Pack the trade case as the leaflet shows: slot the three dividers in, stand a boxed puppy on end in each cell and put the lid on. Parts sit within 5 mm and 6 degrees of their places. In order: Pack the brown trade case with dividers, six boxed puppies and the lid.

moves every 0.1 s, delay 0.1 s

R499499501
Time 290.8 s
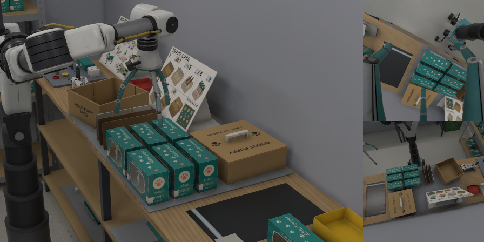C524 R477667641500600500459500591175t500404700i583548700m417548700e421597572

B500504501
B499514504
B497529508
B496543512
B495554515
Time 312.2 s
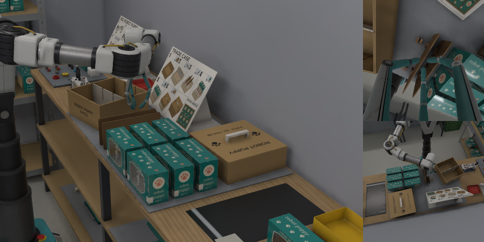C524 R457721782500600500546500411023t500482699i516509700m484509699e454644693

R499518498
R499526498
R499526499
R499519500
hold
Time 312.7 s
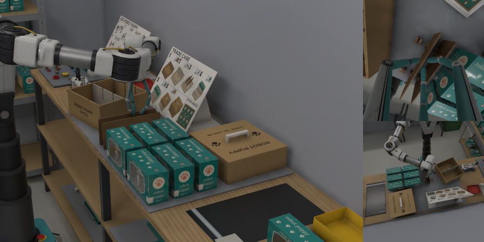C524 R457729781500600500546500411023t500482699i516509700m484509699e454647693

hold
hold
hold
Rt500503500i497499500m502499500
R498500501t500505500i496497500m504498500
Rt500505500i496497500
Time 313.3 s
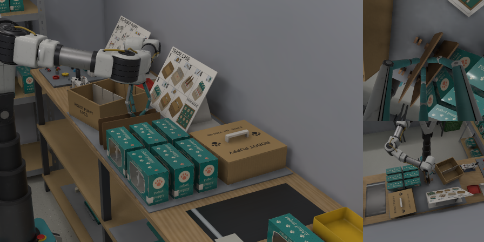C524 R457730781500600500546500411020t500484699i514508700m485508699e453648693

Rt500505500i496497500m504498500
Rt500505500i495498500m504498500
Rt500505500i495498500m504498500
Rt500505500i495497500m504498500
Rt500499500i500499500m504497500
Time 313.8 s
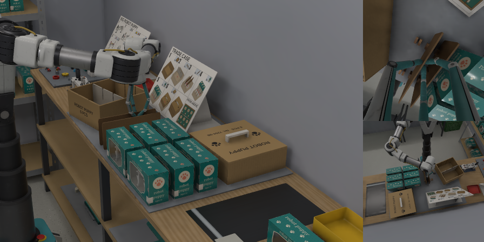C524 R457731781500600500546500411006t500491700i508506700m491506700e453648693

Rm504497500
R499499500m505496499
Rt500505498i494496498m504497498
R499498500t500513496i485491494m512492494
R499491500t500519492i478487489m520488489
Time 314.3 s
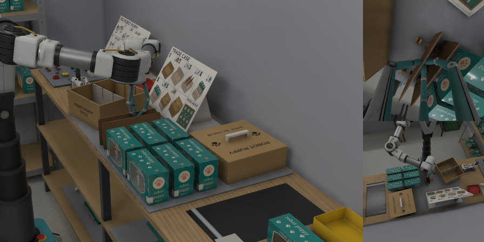C524 R457731781500600500546500411002t500490700i506504699m495504699e453648693

R498482500t500520492i477486488m522486488
R498468500m522486488
R498456501
R499441501
R499429501
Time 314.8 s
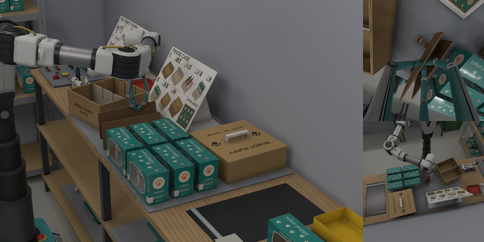C524 R457721781500600500546500411000t500492699i504504699m497504699e454645693

R497420504e502463502
R493419510500499501500
R484434529499497501500
R474454549499495500500
R466476566499493500500
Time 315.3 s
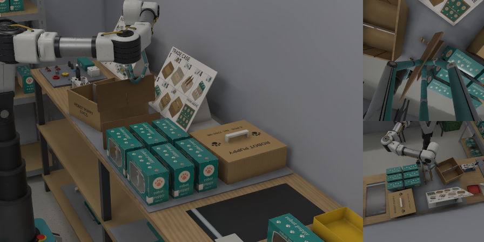C524 R455692786500600500547500412000t500492699i504504699m497504699e455632696

R462490575500492500500
R460499578500492500500
R459503578500492500500
R459506578500492499500
R459507578501492499500
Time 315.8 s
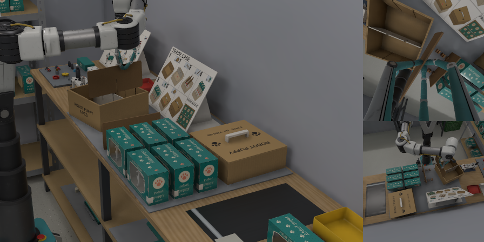C524 R440689815499600499556500417000t500492699i504504699m497504699e451628725

R460508576501493499500
R462509572501493500500
R467509563501494500500
R472508553501495500500
R479506540501496499500
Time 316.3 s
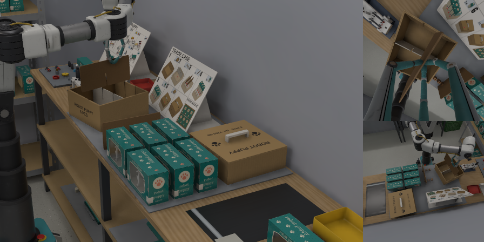C524 R426693844499600499564499423000t500492699i504504699m497504699e438629754

R484504529501497499500
R490502517
hold
hold
R498499500501500500500
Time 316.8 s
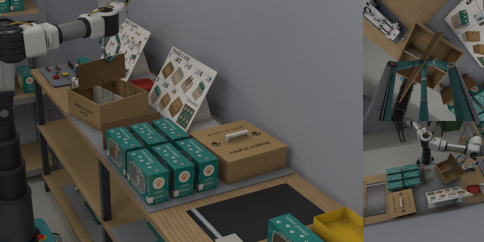C524 R421695853500600499566499425000t500492699i504504699m497504699e430629765

hold
hold
hold
R499503500500500501500
R499507500500501502500
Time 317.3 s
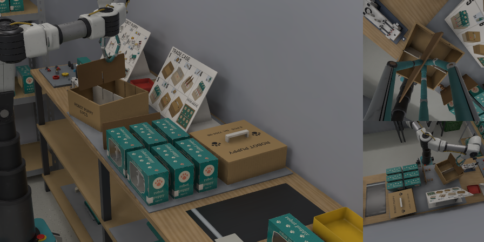C524 R421695853500600500566500425000t500492699i504504699m497504699e430629765

R500510499
R500510499500501502500
hold
R499503500
R499501500500500501500
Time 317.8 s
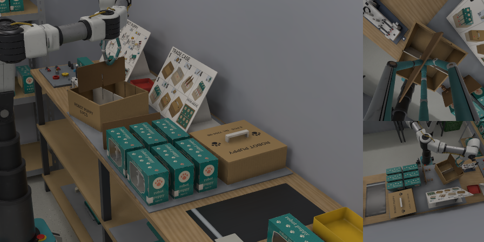C524 R421698853497600500566502425000t500492699i504504699m497504699e431631764

hold
hold
hold
hold
R498501501
R498505501
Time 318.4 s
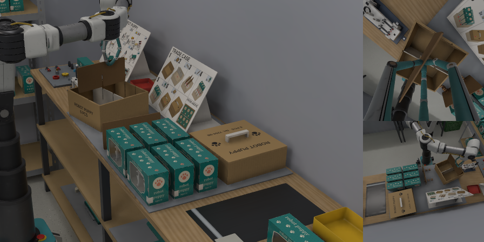C524 R421699853496600500566502425000t500492699i504504699m497504699e431632764

R498509501
R498512500
R498513500
hold
R499505500
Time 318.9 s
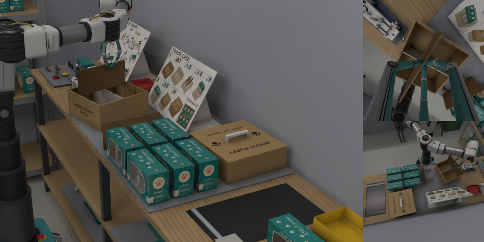C524 R421703853496600500566502425000t500492699i504504699m497504699e431634764

hold
hold
hold
R498506500
R498515500
R499528500
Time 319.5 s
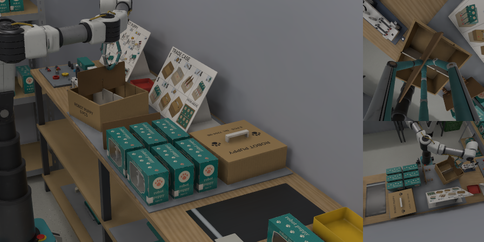C524 R421704853496600500566502425000t500492699i504504699m497504699e431635764

R499537500
R499542500
R498544500
R498541500
R498538500
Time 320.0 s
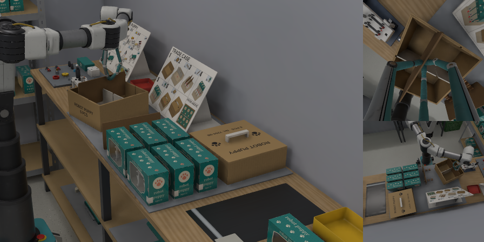C524 R421718853496600500566502425000t500492699i504504699m497504699e430642764

R499529500
R498521500
R499511501
hold
hold
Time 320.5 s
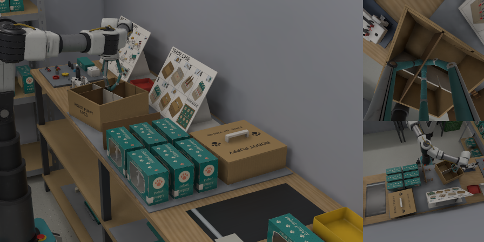C524 R421730853496600500566502425000t500492699i504504699m497504699e429648764

hold
Rt500514495i483489492m516489492
R498498500t500505499i494496498m506496498
Rt500499500i501500500m499500500
R498497500t500499500i501501500m499501500
R499490500t500499499i501501499m499501499
R499480499t500498499i502501499m498501499
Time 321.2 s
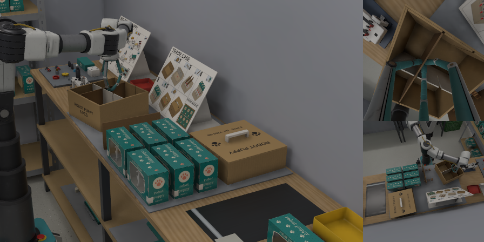C524 R421730853496600500566502425004t500490699i506505699m495505699e429648764

R501464496t500496500i505502500m495502500
R504453490500501499500
R513452471500503499500t500493501i507503501m492503501
R523460451500504499500t500496500
R533472432499506500500
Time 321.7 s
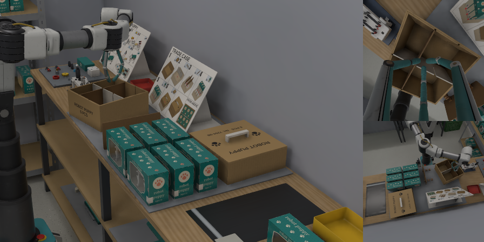C524 R423715849498600500564502424019t500483699i513508699m487508699e433641761

R538481421499507500500
R539487416499507500500m499500500
R539490415499507499500i501500500
R540491415499507499500
R540492416499507499500
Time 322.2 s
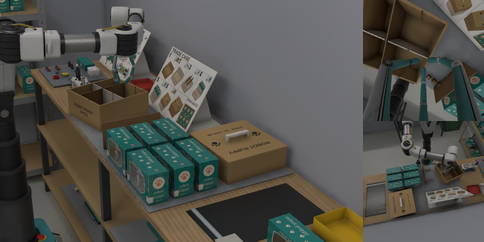C524 R439709817499600501557502418023t500482699i516509700m484509700e449637732

R540493416499507500500
R539495417499507500500
R537500421499507500500
R534507428499506499500
R525521445499505499500
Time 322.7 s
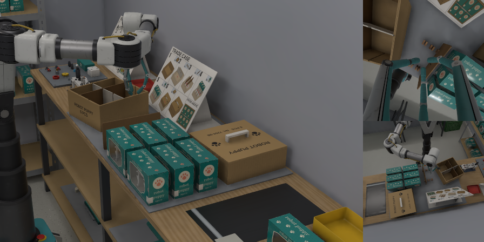C524 R456707784499600501549501413023t500482699i516509700m484509700e455636698

R517533463
R508537481
R503532492
R500520498
hold
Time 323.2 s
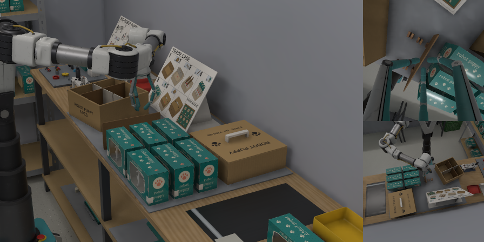C524 R462719772500600500546500411023t500482699i516509700m484509700e453641684

hold
hold
hold
R499509499
R499518498
R499526498
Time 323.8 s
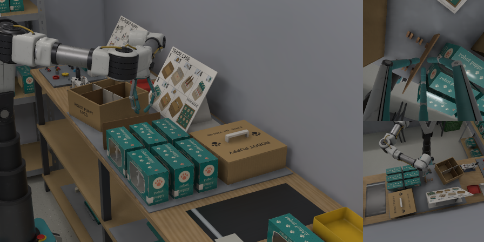C524 R462722772500600500546500411023t500482699i516509700m484509700e453642684

R499526499
R498519500
hold
hold
hold
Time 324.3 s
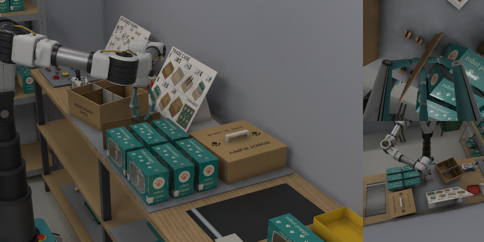C524 R462730771500600500546500411023t500482699i516509700m484509700e452646684

hold
R499500500t500501501i497499500m503499500
Rt500504501i495497500m505498500
Rt500504500m504497500
Rt500506500i495497500m504497500
Rt500506500i495497500m504497500
